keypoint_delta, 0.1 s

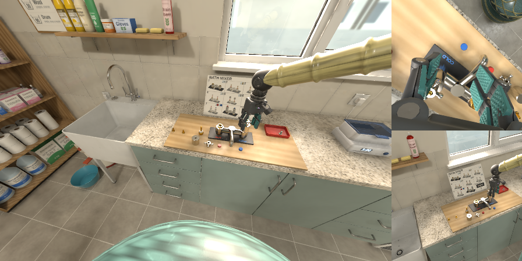R 276 432 533, 0 100 -1, -98 0 -19, 62. Base. Camera 612, 0 66 75, 100 0 0

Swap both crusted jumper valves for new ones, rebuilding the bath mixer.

R511472533496501513504501487 B500500500
